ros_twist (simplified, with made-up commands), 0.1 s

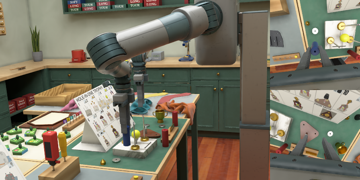R 463 -118 169, 0 0 -100, 18 -98 0, 56. L 402 273 162, 0 -1 -100, 1 -100 1, 31. Base. Camera -126 1547 642, 34 -91 -22, -94 -34 -6

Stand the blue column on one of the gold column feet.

right_twist: {linear: {x: 0.000, y: 0.000, z: 0.000}, angular: {x: 0.00, y: 0.00, z: 0.00}}
right_gripper: {position: 0.056}
left_twist: {linear: {x: 0.075, y: -0.174, z: 0.181}, angular: {x: 0.03, y: -0.01, z: 0.01}}
left_gripper: {position: 0.021}
cmd_vel: {linear: {x: 0.000, y: 0.000}, angular: {z: 0.00}}
